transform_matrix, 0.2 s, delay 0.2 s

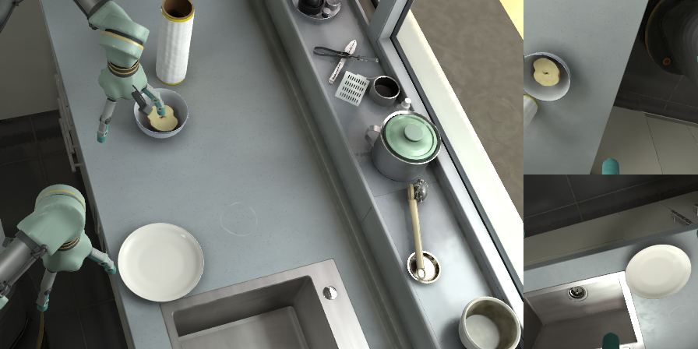R 452 23 320, 0 0 -100, 0 100 0, 142, tips 0 -81 147, 70 41 147, -70 41 147. L 359 378 337, 0 0 -100, 0 -100 0, 142, tips 0 81 147, 70 -40 147, -70 -40 147. Camera 827 -434 1738, -9 51 -86, 89 43 16
right matrix: -1.000 0.001 -0.002 0.452 0.001 1.000 0.000 0.023 0.002 0.000 -1.000 0.320; gripper: 0.142; thumb: 0.000 -0.081 0.147; index: 0.070 0.041 0.147; middle: -0.070 0.041 0.147
left matrix: 1.000 0.001 -0.001 0.359 0.001 -1.000 -0.001 0.378 -0.001 0.001 -1.000 0.337; gripper: 0.142; thumb: 0.000 0.081 0.147; index: 0.070 -0.040 0.147; middle: -0.070 -0.040 0.147

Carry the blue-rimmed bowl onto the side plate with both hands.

right matrix: -0.982 -0.187 -0.009 0.447 -0.188 0.981 0.052 0.040 -0.001 0.053 -0.999 0.308; gripper: 0.112; thumb: 0.000 -0.065 0.146; index: 0.053 0.031 0.147; middle: -0.053 0.031 0.147
left matrix: 0.998 0.052 0.021 0.354 0.052 -0.999 0.007 0.386 0.021 -0.006 -1.000 0.329; gripper: 0.111; thumb: 0.000 0.065 0.147; index: 0.053 -0.031 0.147; middle: -0.053 -0.031 0.147
